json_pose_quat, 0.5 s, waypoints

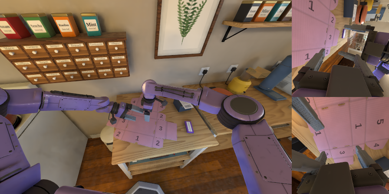R 515 44 153, -1 0 -100, 100 -9 -1, 94. L 476 109 174, 13 -87 -48, -1 -49 87, 94. Base. Camera 132 11 662, 72 10 -69, 13 -99 0
{"right": {"position": [0.515, 0.044, 0.153], "rotation": [0.004, -0.737, -0.676, 0.000], "gripper": 0.094}, "left": {"position": [0.476, 0.109, 0.174], "rotation": [0.505, 0.860, 0.031, 0.059], "gripper": 0.094}, "base": [0.000, 0.000, 0.000]}

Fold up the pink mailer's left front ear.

{"right": {"rotation": [0.000, -0.737, -0.676, 0.003]}, "left": {"position": [0.383, 0.157, 0.158], "rotation": [0.341, 0.925, -0.124, -0.115]}}
